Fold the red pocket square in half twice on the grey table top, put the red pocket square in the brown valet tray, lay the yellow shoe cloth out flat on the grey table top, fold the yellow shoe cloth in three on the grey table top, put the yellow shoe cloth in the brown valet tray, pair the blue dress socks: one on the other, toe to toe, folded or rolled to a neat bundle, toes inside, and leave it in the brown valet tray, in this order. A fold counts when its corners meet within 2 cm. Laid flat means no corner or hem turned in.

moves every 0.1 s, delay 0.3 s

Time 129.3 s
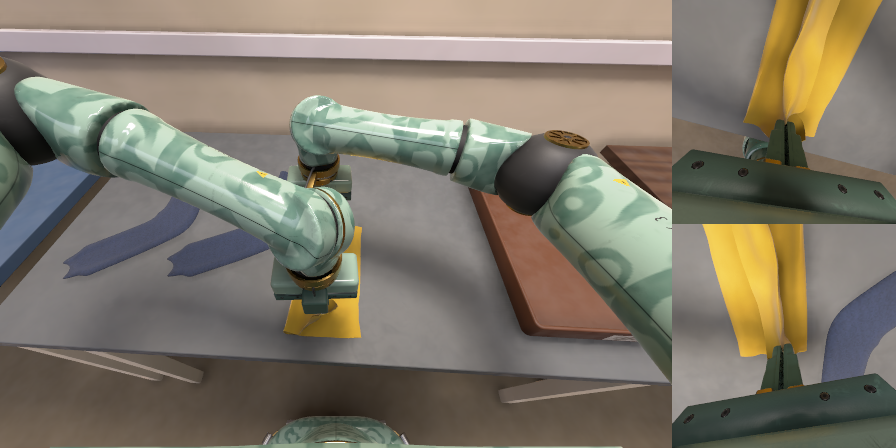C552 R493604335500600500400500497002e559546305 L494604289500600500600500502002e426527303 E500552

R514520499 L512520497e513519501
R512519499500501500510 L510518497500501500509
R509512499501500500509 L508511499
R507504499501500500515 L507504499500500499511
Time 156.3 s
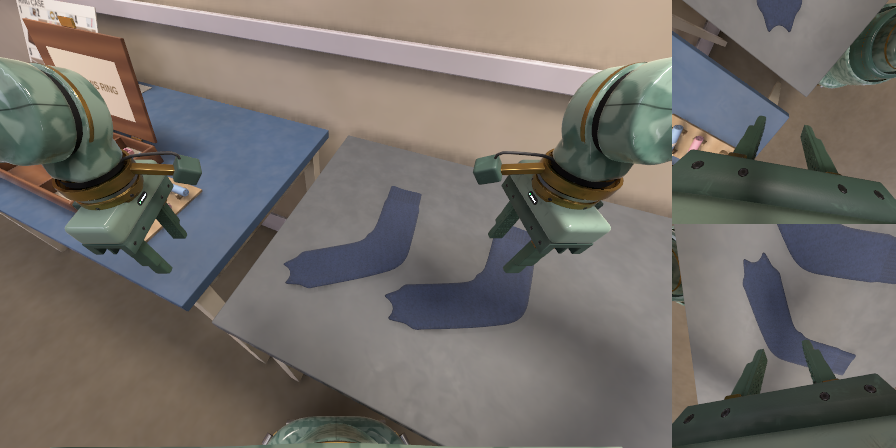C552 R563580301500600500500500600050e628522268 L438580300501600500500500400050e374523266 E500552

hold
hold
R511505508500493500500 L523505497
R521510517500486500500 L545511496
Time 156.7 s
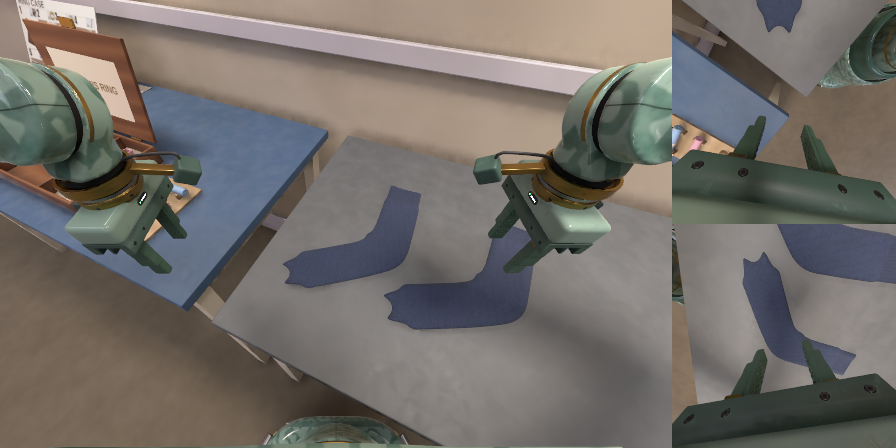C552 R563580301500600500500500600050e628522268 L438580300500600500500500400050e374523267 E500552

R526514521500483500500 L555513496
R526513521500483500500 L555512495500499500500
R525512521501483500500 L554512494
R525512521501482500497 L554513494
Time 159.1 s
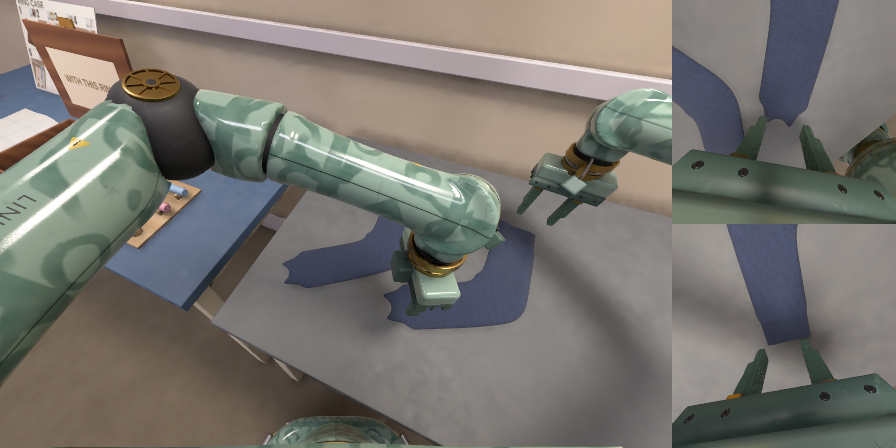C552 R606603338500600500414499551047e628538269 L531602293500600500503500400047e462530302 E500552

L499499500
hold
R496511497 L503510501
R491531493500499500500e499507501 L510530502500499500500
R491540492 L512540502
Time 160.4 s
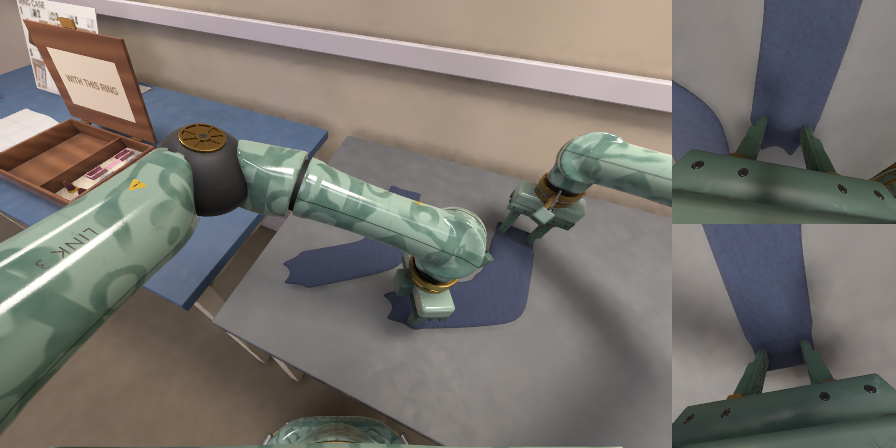C552 R603618336500600500413500550044e627542270 L535617294500600500504500400045e467541300 E500552

hold
R500503499499500500490 L499504500500500500490
hold
R500504500500500500490 L499504500500500501490
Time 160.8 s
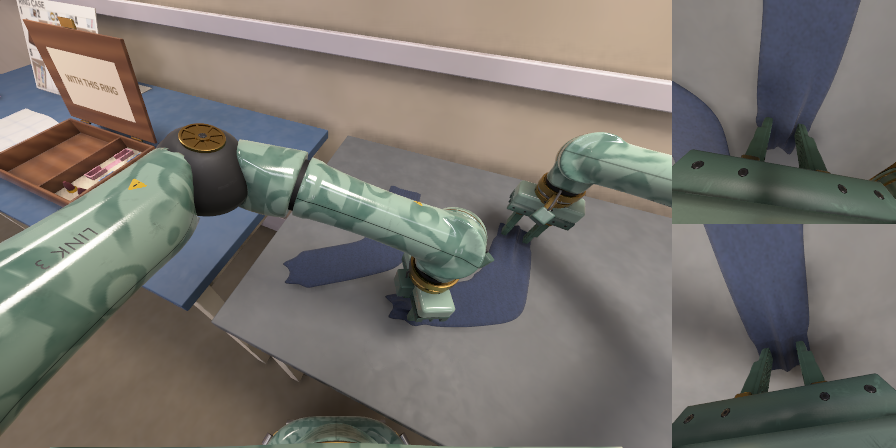C552 R603618336500600501413500550034e627542270 L535617294500600500504500400032e467541300 E500552

R501503500500500500490
R501503499499500500493 L500504500500500500493
R501504499499501500493 L499504500500500500493
R501504500500501500494
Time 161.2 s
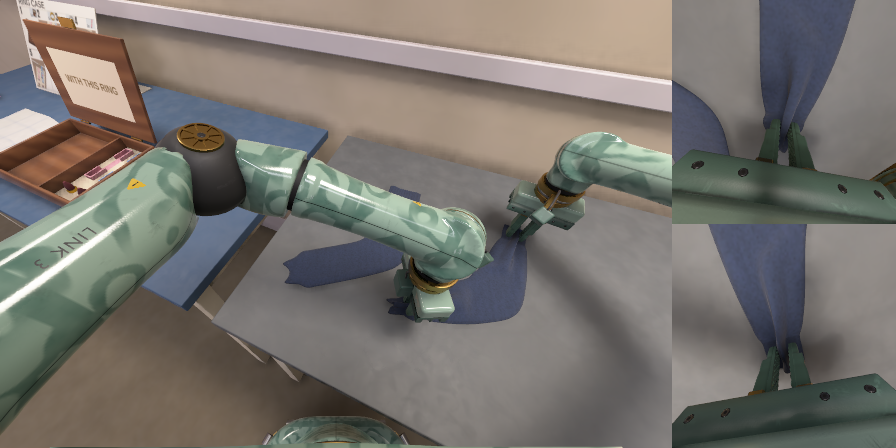C552 R602618336500600501413500550015e627542270 L535617294500600500504500400013e467541300 E500552

R501503500
hold
hold
R499481502 L497482503
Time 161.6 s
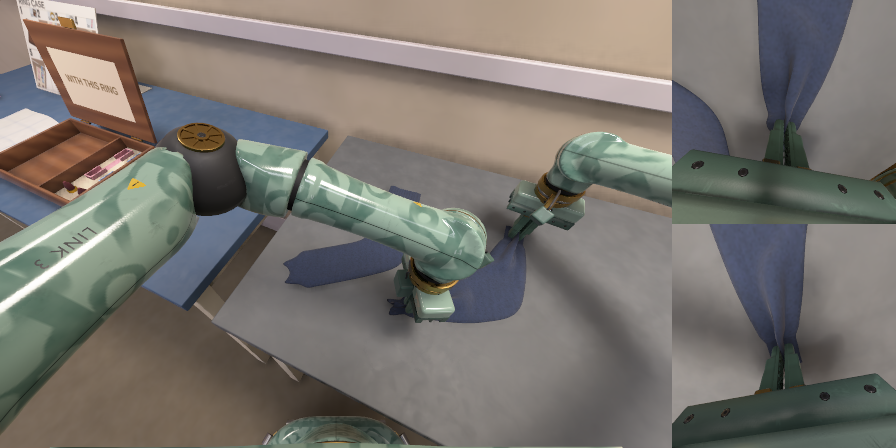C552 R603618336500600500414500550005e627542270 L535617294501600501504501400004e467541301 E500552

R496459504 L495460505
R492446506500499500500 L493448505
R487448505 L489449502499499500500
R475458505500497500500 L480458500499496501500
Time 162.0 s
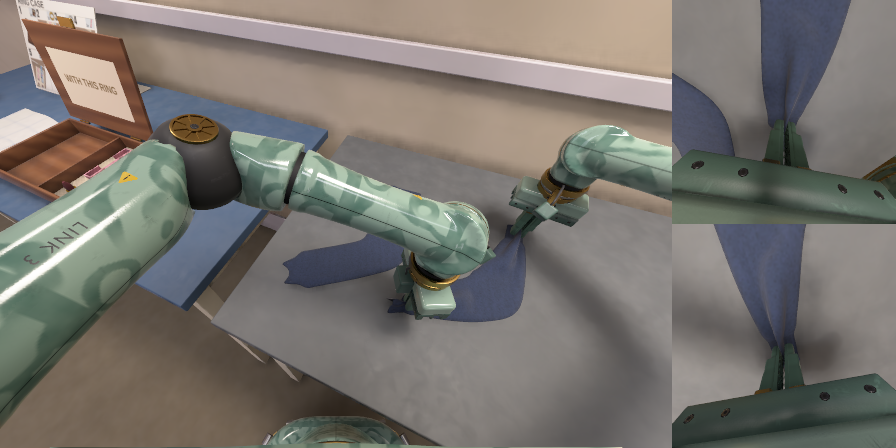C552 R602612336500600500414500550005e627541269 L534612295500600501504500400004e466539300 E500552

R462469505500495500500 L471470497500494501500
R453479504499494500500e484487522 L465480493500494501500e467484504
R448486504499494500500e480488524 L462487491499493500500e466486503
R447491505500494500500 L461491491499493500500e465487501
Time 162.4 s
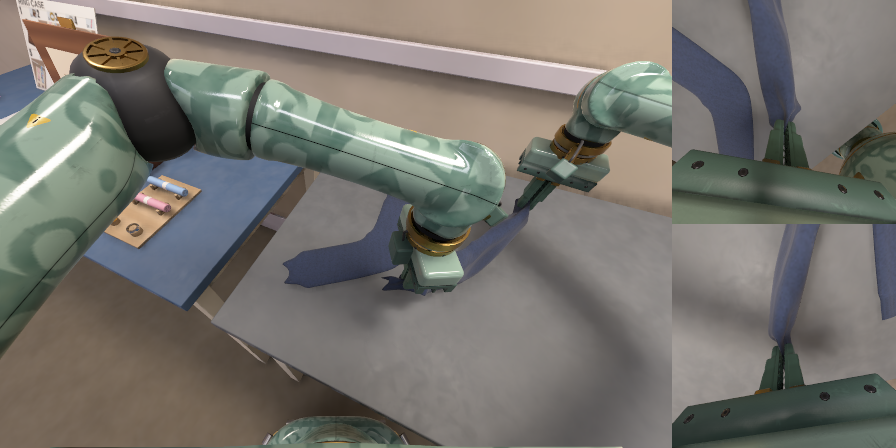C552 R594593338500600501412499548005e626534272 L528593296500600500508500400004e459524302 E500552

R448494506500494500500 L461494494500493501500e464490500
R452503513500495500500 L462503503500494501500
R457513521500496500500 L463513514499496501500
R464524527 L467524524
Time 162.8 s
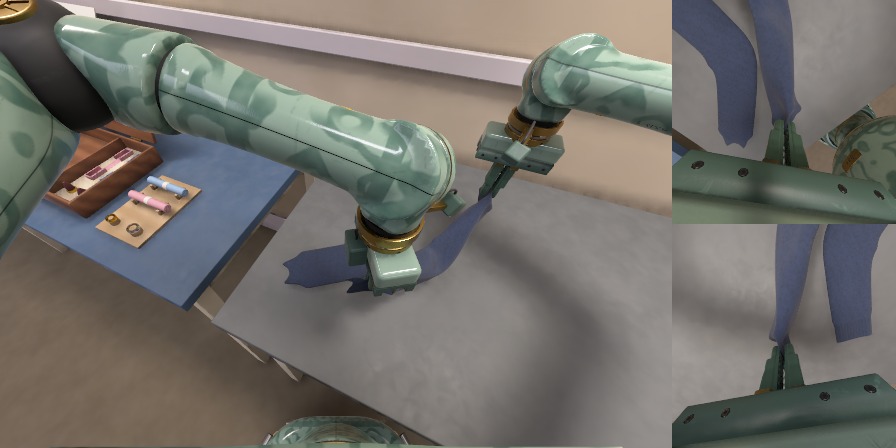C552 R572588340500600500408500540005e618530282 L513588292501600501517500402004e445518303 E500552

R470530531 L471529529
R473532532 L472532531
R473532532 L473532531
R474532530 L474532530
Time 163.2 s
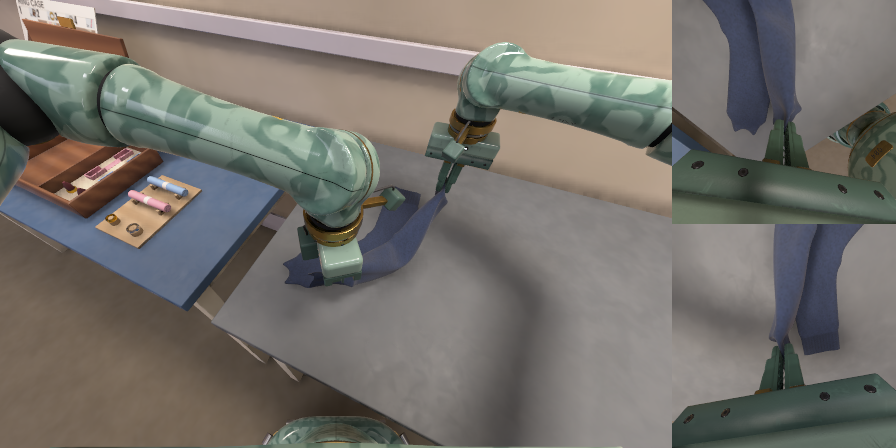C552 R555595350501600499406501535005e603532294 L498595299500600500522500402004e429521303 E500552

R479532526 L478531526
R492528512 L491526511
R503522498501500501516 L502520497501500500516
R507512495 L506511494
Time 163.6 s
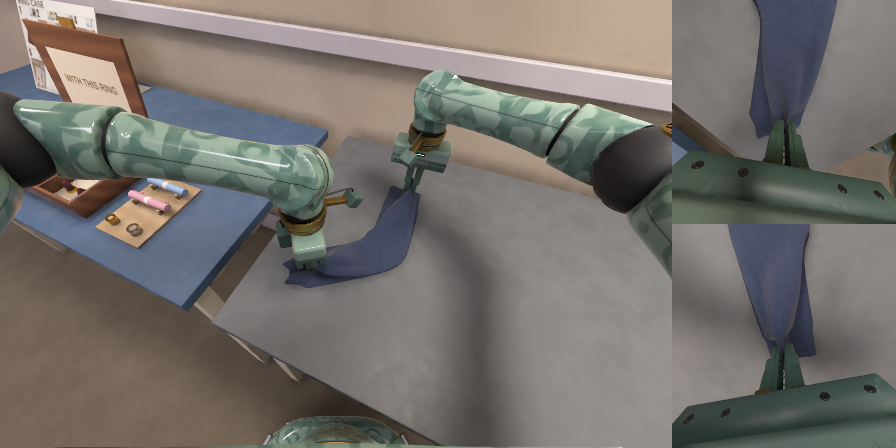C552 R543608363500600499406501535005e584542302 L486609312500600499522499402004e419533302 E500552

R504504498501500500500
R500500500
hold
hold
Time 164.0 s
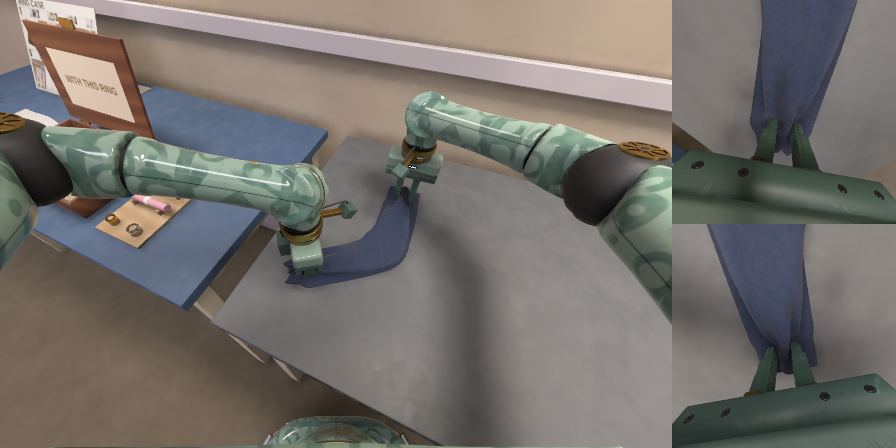C552 R543616364500600500406500535021e579547303 L486616313500600500522500402020e418539302 E500552

hold
L500500499
hold
hold
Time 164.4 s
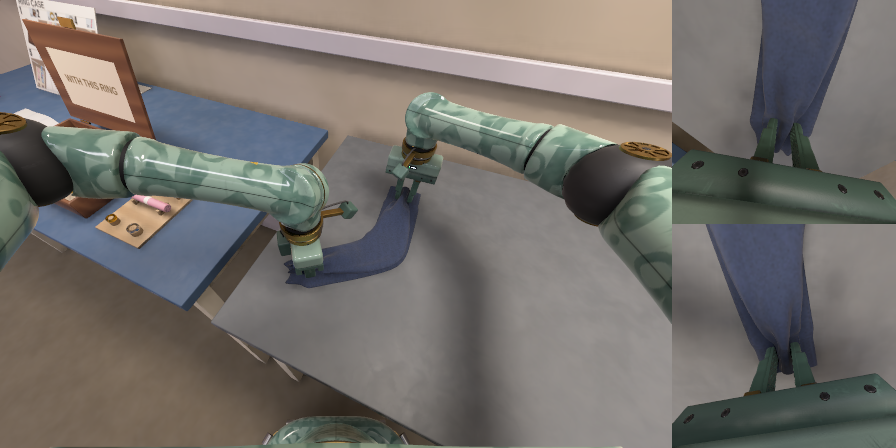C552 R543616364500600500406500535021e580547303 L486616313500600500522500402020e418539302 E500552

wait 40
R500499500500500500520 L500499500500500500520
hold
R500500499 L500500500
hold
L500500499
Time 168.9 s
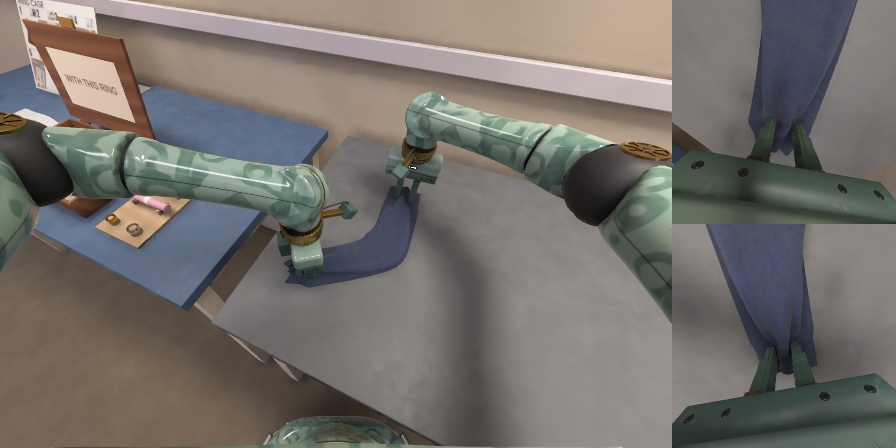C552 R543616364500600500406500535026e580547303 L486616313500600500522500402040e418539302 E500552

hold
hold
R498480496500505500500e507485501 L496479499
R496463492500512500503 L491460497
R493469483500522500500 L484462495
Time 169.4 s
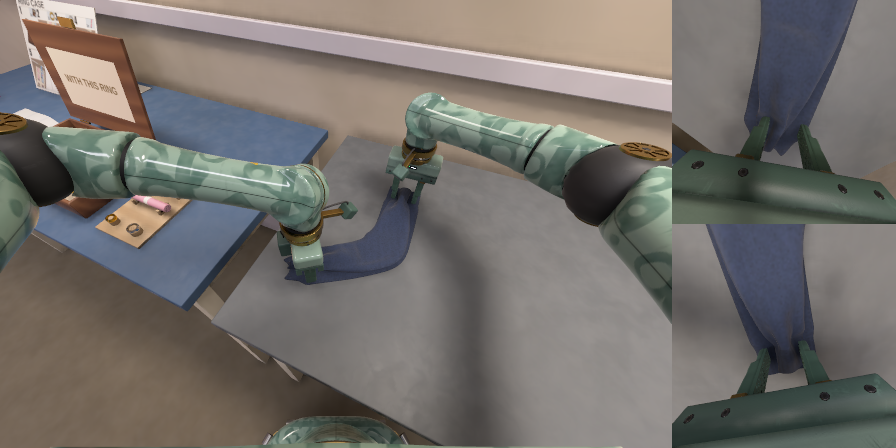C552 R543616363500600500406500535041e580548302 L486616313500600500522500402040e418539302 E500552

R489486476500531500503 L477476493
R488496475500535500500 L473483493
R488497474499536500503 L472484493
R488497473499537500500 L473485492
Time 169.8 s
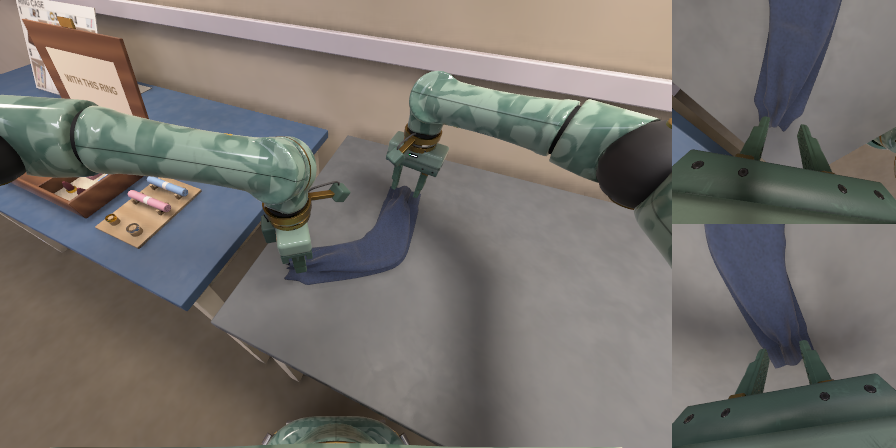C552 R541606359500600501417499556047e584540303 L481603312500600500522500402040e414531300 E500552

R488497473499537500503e504484498 L474485493
R488498473499536500500 L473485493
R487497474499536500503 L473485493
R487498474499536500500 L473486492
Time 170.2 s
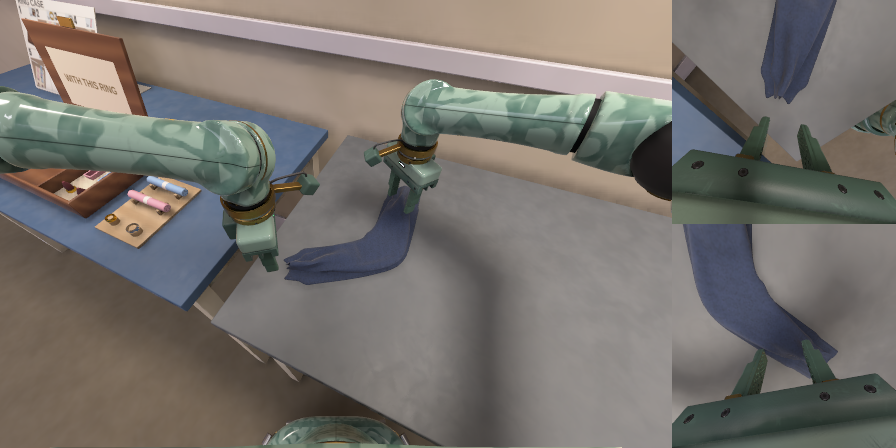C552 R536605348500600501458499591053e589535301 L470597309500600500522500402040e402526294 E500552

R488498474500536500503 L473485493
R488498473500536500500 L473485493
R488497473499536500503 L474485493
R488497474499536500500 L474485493
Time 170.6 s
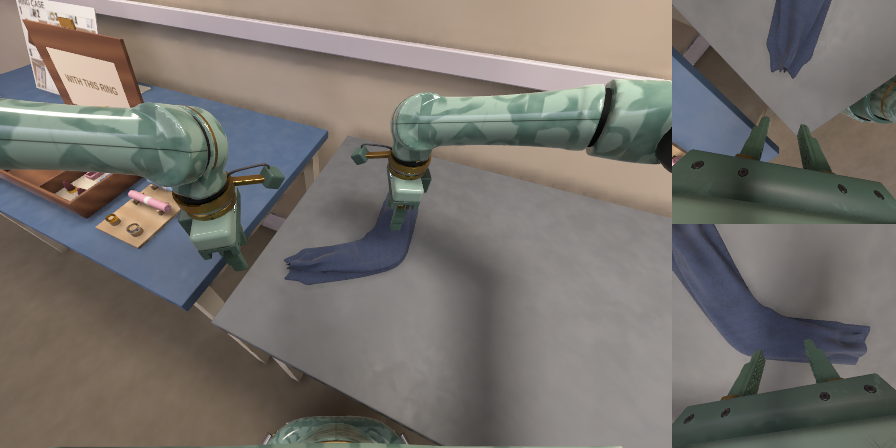C552 R530604337500600500510500599059e590529300 L458591306500600500522500402040e391523287 E500552

R488497474500536500500 L474486493
R488497474500536500500e491481500 L473486493
R488498476499533501500e489481500 L475486494
R493499485499521501500e493490500 L485491496
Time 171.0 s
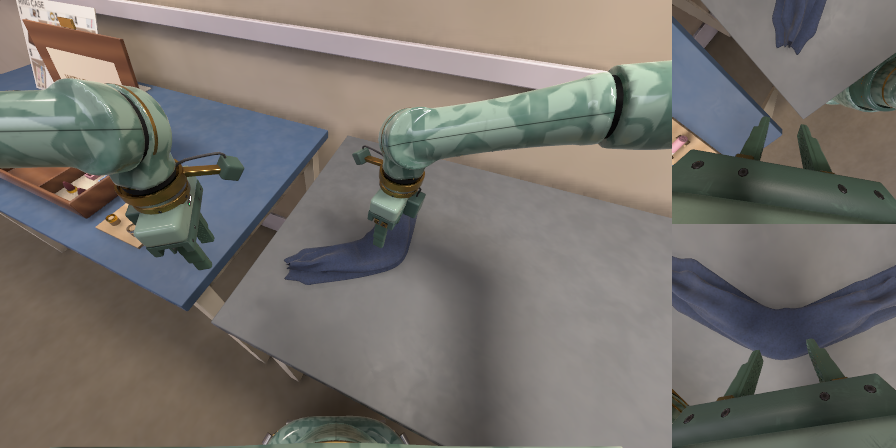C552 R525603326500600501560499580062e588523300 L447585303500600500522500402040e381521277 E500552

R498499494500508500503
L500500500
hold
hold
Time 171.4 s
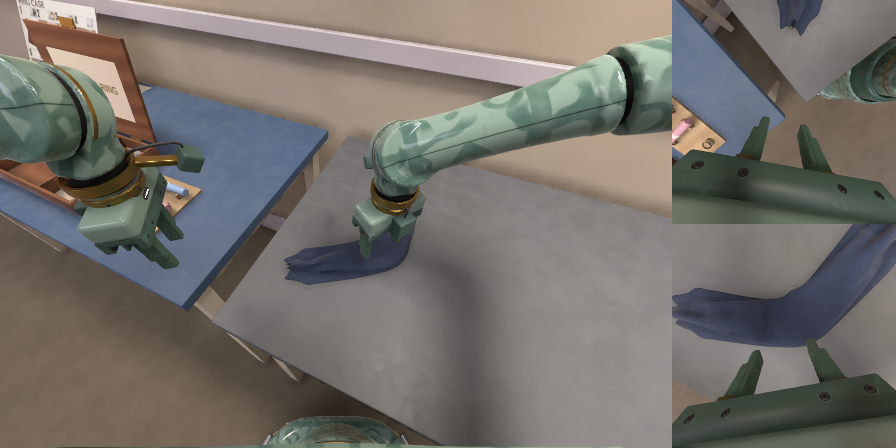C552 R522603318500600500586500552062e585516300 L439580301500600500522500402040e375521267 E500552

hold
hold
hold
hold
R494519506500502500500
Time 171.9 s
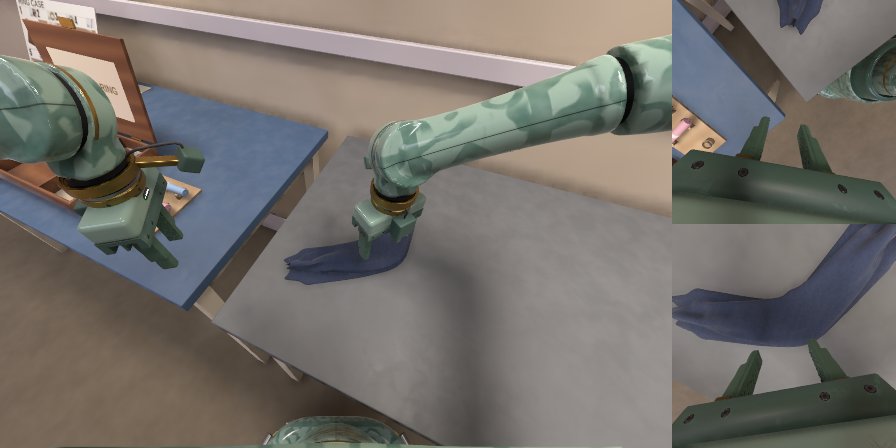C552 R522603318500600501586500551065e584516300 L438580301500600500522500402040e375521267 E500552

R490538512500504500500
R491539510500504500500
R496528505
R499515501
hold
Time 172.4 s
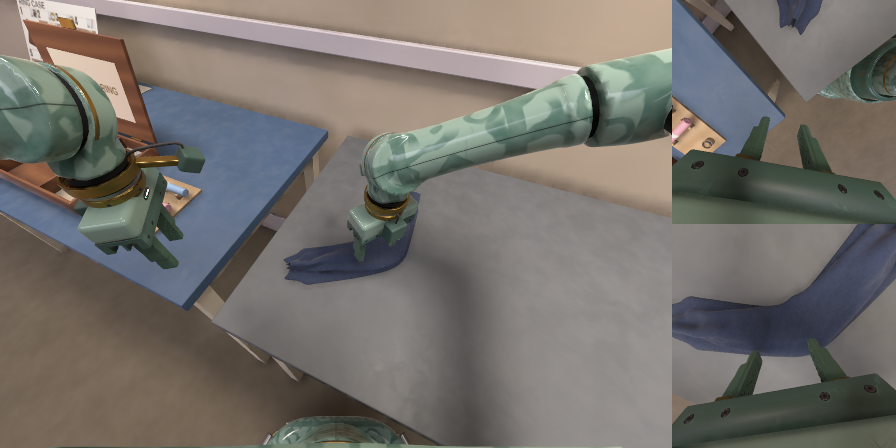C552 R519611320500600500587500549065e581522303 L438580301500600500522500402040e375521267 E500552

R500504500500500500490
R500504499500500500490
R500504499500500500490
R500504499500500500493
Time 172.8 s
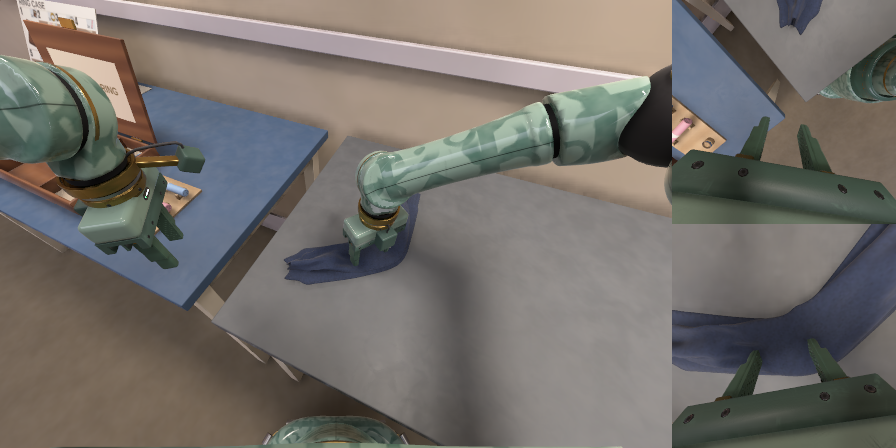C552 R518617322500600501588500547065e579527304 L438580301500600500522500402040e375521268 E500552

hold
hold
R501504499499500500490
R501504499499500500490
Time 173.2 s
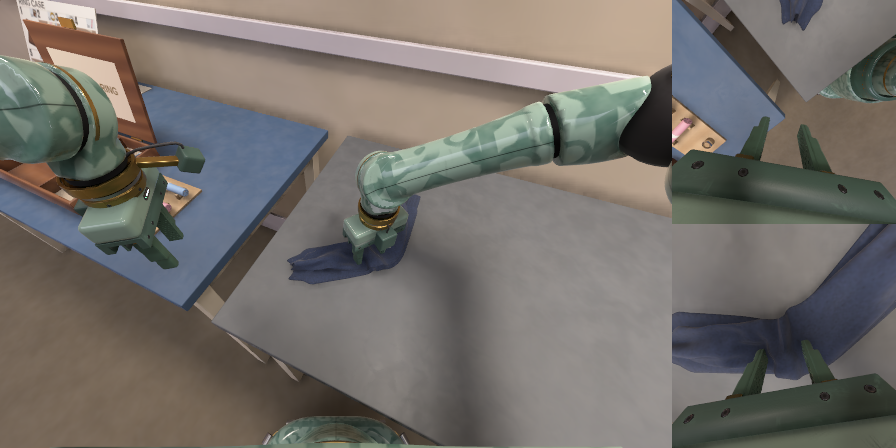C552 R518617322500600501588500547048e579526304 L438580301500600500522500402040e375521267 E500552

R501505499500500500490
R501504499500500500490
R501504499500500500490
R500504499500500500490
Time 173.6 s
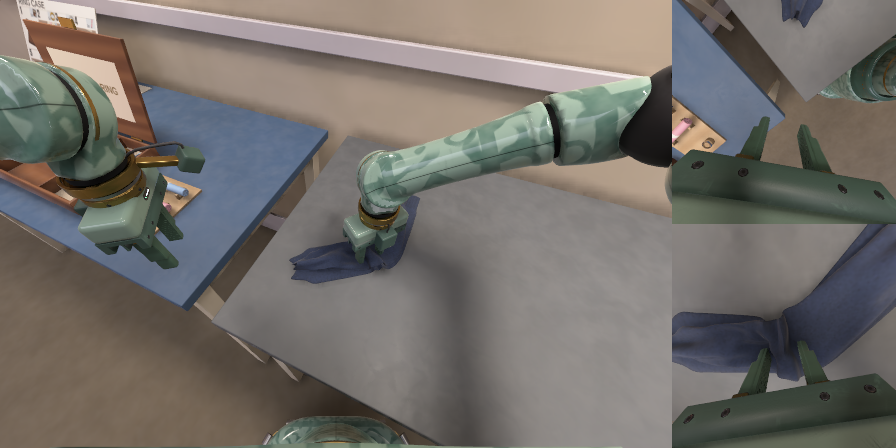C552 R518617322500600500588500547038e579527304 L438580301500600500522500402040e375521267 E500552

R500504499500500500491
R501504499499499500491
R501504499499499499495
R501504499500500499495
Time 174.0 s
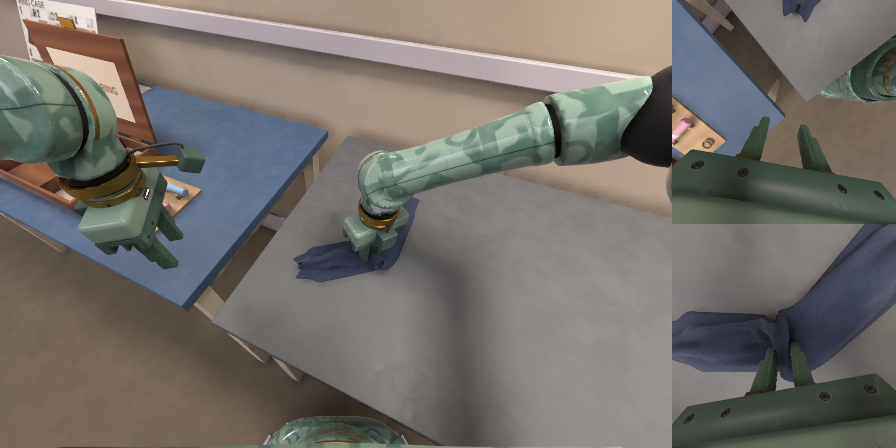C552 R518617322499600501588500547019e579526304 L438580301500600500522500402040e375521267 E500552

hold
hold
hold
hold
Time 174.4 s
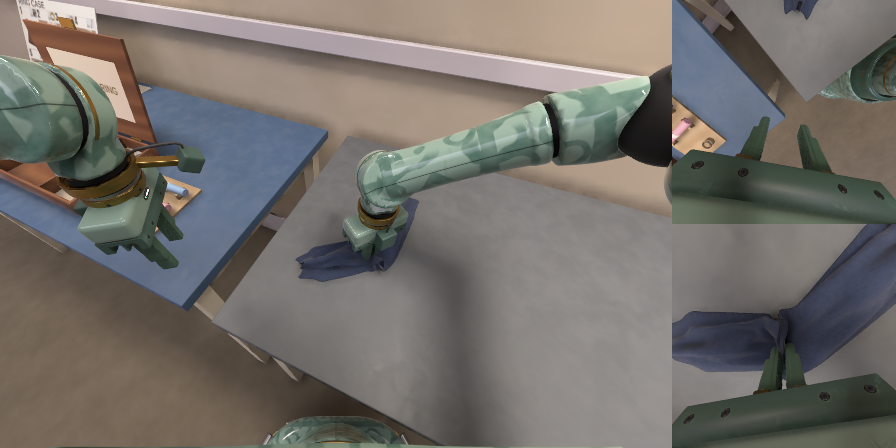C552 R518617322500600500588500547007e579526304 L438580301500600500522500402040e375521267 E500552

R503481501
R506458502
R509445503
R513445504
R520449509
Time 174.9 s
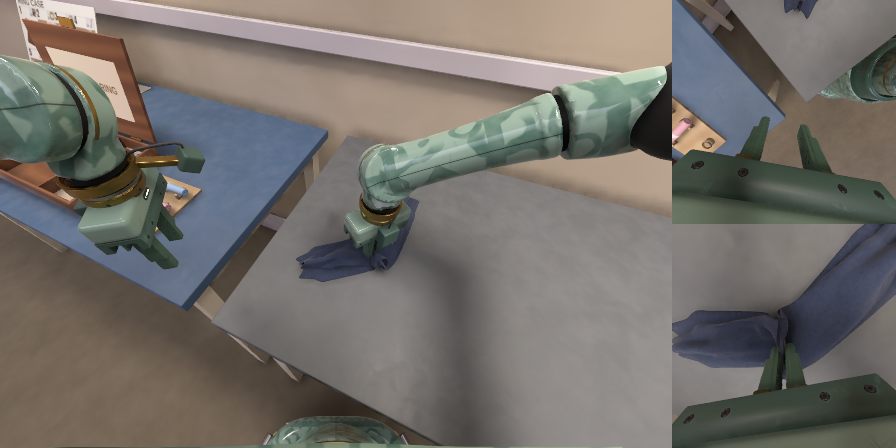C552 R519612322500600500588500547007e579524303 L438580301500600500522500402040e375521267 E500552

R528455513
R536462516
R542467518
R544470520
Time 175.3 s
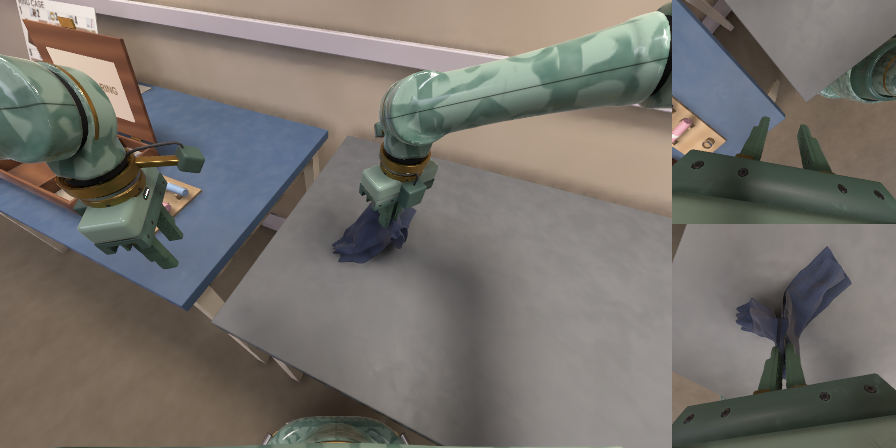C552 R526590325500600501588500547007e587511298 L438580301500600500522500402040e375521267 E500552

R544470520
R544470520
R543472519
R537477516
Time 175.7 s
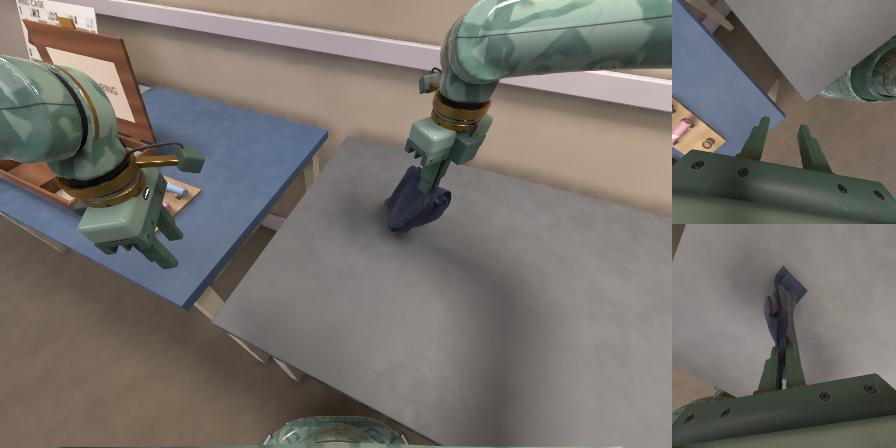C552 R543576334500600500588500547007e598507291 L438580301500600500522500402040e375521267 E500552

R527485511500500500500
R502503499
R478521488
R467531483e490503509
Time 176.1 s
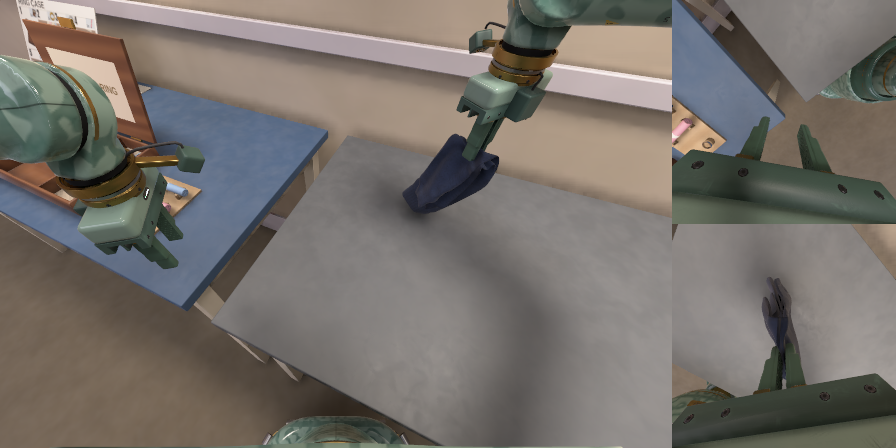C552 R560565341500600500588500547007e605505286 L438580301500600500522500402040e375521267 E500552

R466533482
R468533482
R468534482
R467533483
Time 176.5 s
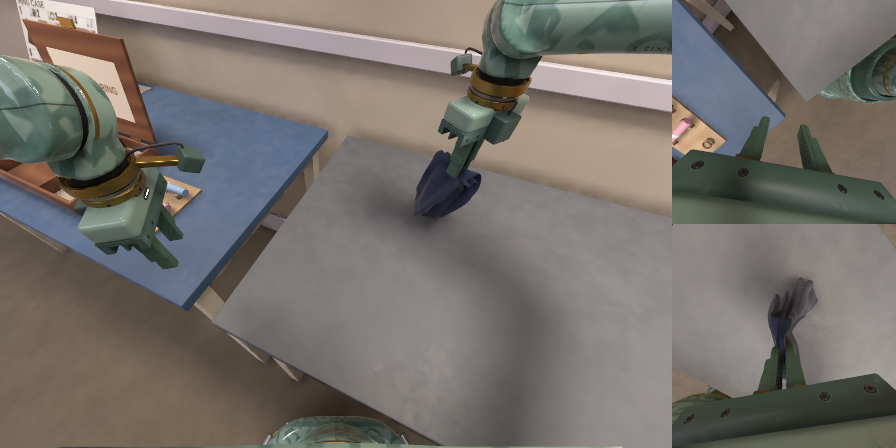C552 R551575337500600500588500547007e604507287 L438580301500600500522500402040e375521267 E500552

R467533483
R468533482
R468534482
R468534482
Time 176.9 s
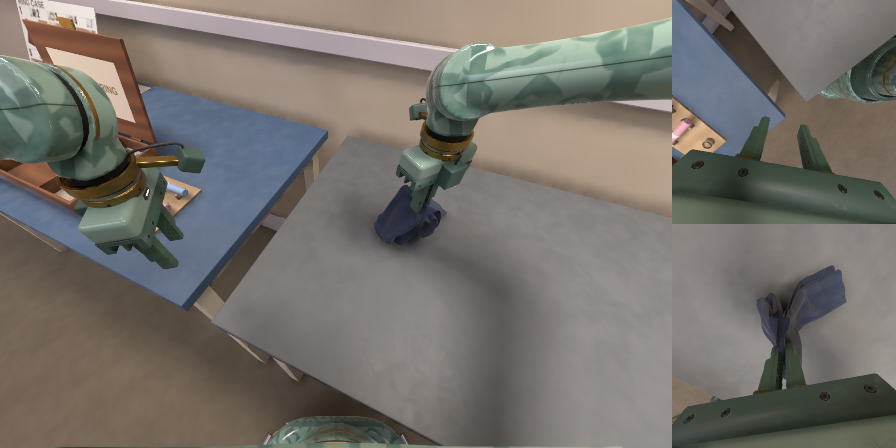C552 R537589329500600500588500547007e597511293 L438580301500600500522500402040e375521267 E500552

R468534483
R468533483
R470531484500500500515
R479518489
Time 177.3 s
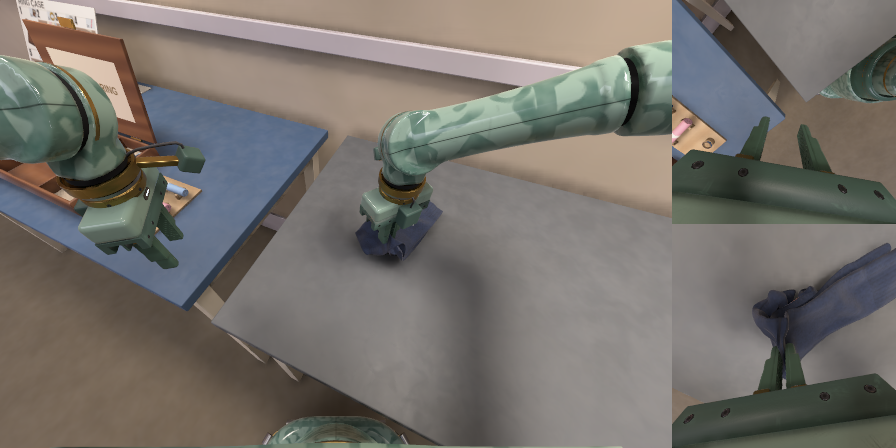C552 R523604322500600500588500547007e587517300 L438580301500600500522500402040e375521267 E500552

R490504494501500501537
R496497497
R497497498
hold
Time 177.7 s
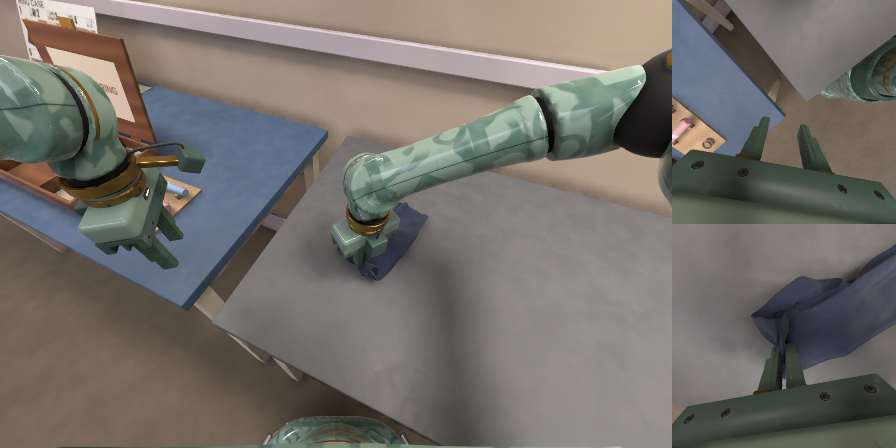C552 R513615316500600500588500547007e575524304 L438580301500600500522500402040e375521267 E500552

hold
hold
hold
hold
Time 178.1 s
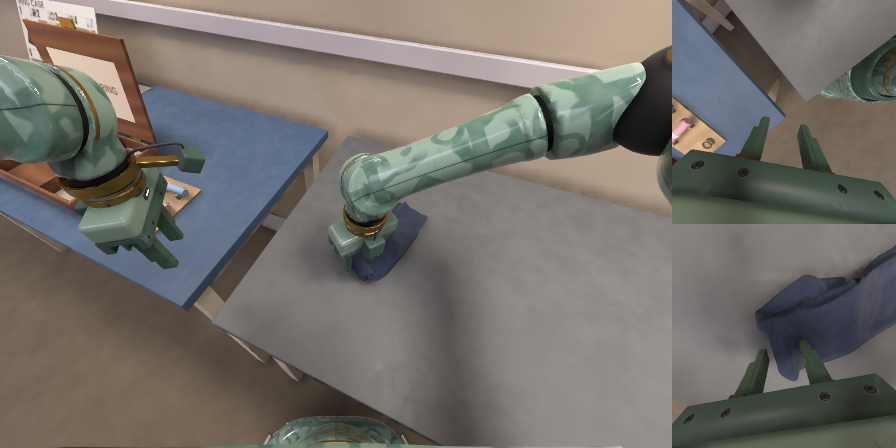C552 R512614316500600501588500547044e574524304 L438580301500600500522500402040e375521267 E500552

R503479501500500500503
R509460504500500500522
R523465513
R537482521499500500518
R544491526
R543494525
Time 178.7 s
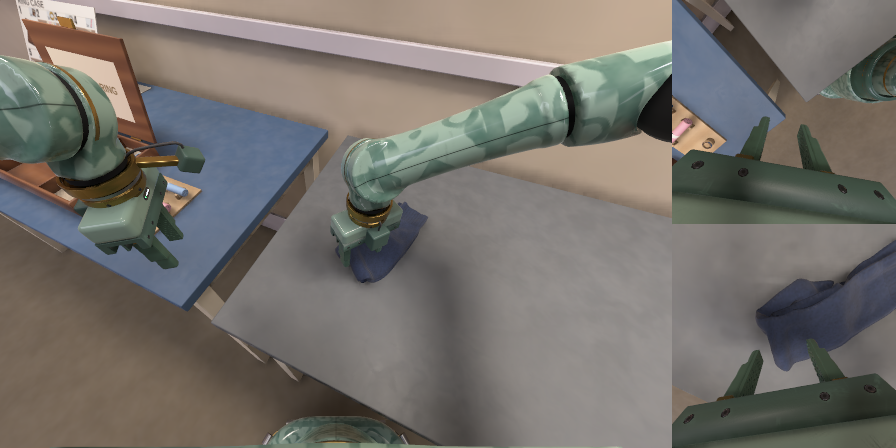C552 R513606316499600501588500547066e577518303 L438580301500600500522500402040e375521267 E500552

R527496515
hold
R500500500
R500500500
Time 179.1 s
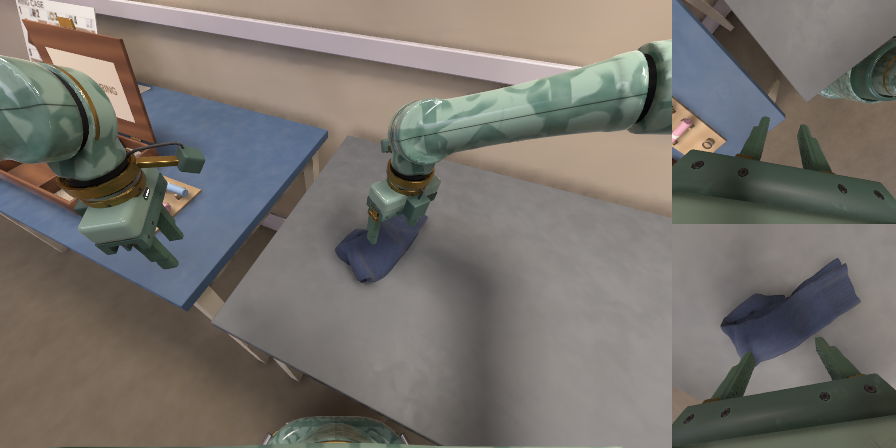C552 R530600327499600500588501547084e591517298 L438580301500600500522500402040e375521267 E500552

R500503501500499499500
R495520508500493500500
R490538514500488500500
R491542514501489500500
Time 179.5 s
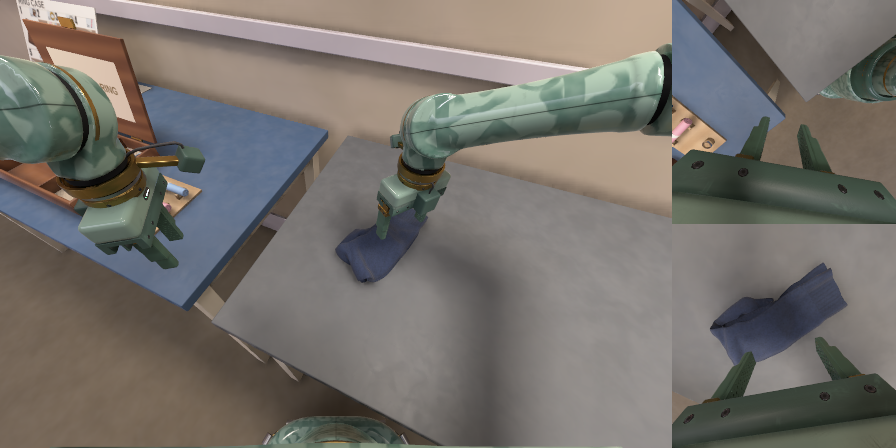C552 R533600328499600500588501547084e593518298 L438580301500600500522500402040e375521267 E500552

R494534509501492500500
R497519504
hold
R500504500501500500490
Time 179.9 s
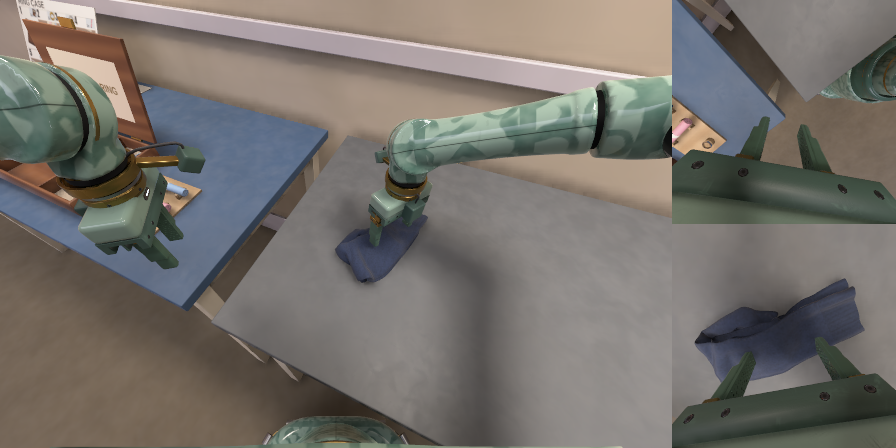C552 R530613332500600499581500558084e588528301 L438580301500600500522500402040e375521267 E500552

R500504500501500500490
R502503500501500499493
hold
R502503500500501499490
